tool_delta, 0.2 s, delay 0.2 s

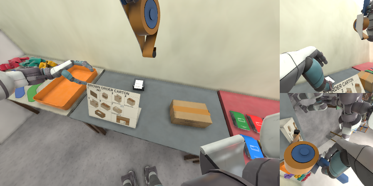R -31 13 354, -74 38 56, -36 48 -80, 16, tips 23 39 153, 30 77 155, 6 73 151. L -327 393 446, 78 62 0, -40 50 -77, 70, tips 21 -13 153, 30 -103 154, 6 -103 155. Base. Head -14 52. Camera 771, 0 78 62, 100 0 0

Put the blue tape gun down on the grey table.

R588449462494511510485t491526490i500485494m500488495 L500500500500500500501t500500500i500500500m500500500 B500500500 E499500
